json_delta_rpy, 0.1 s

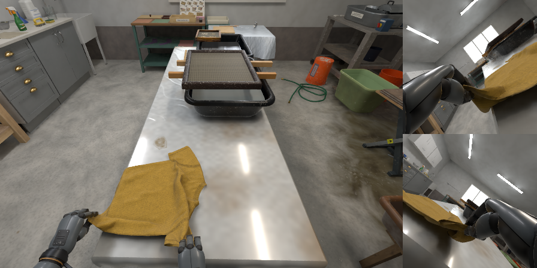R 316 44 811, 70 9 -71, 70 9 71, 0, tips 16 41 124, 24 53 125, 6 51 126, -13 48 121. L 412 380 780, 67 -2 -74, -74 -1 -67, 0, tips 16 -46 122, 24 -56 126, 6 -45 124, -13 -47 121. Base. Head 0 42. Camera 133 0 1423, 74 0 -67, 0 -100 0

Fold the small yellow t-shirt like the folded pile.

{"right": {"position": {"x": -3.2, "y": -0.3, "z": -2.7}}, "left": {"position": {"x": -2.3, "y": -0.1, "z": -1.9}}}
